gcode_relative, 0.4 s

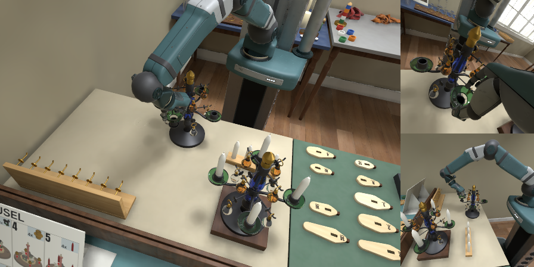R 525 -122 198, -12 -22 -97, -86 50 -1, 34, tips 16 12 125, 16 78 125, 6 44 63. Base. Camera 1057 202 785, -63 -26 -73, -46 88 8

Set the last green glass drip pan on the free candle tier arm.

G91 G1 X-0.3 Y0.3 Z-4.5 A-0.2 B-0.4 C0.0 S18.8
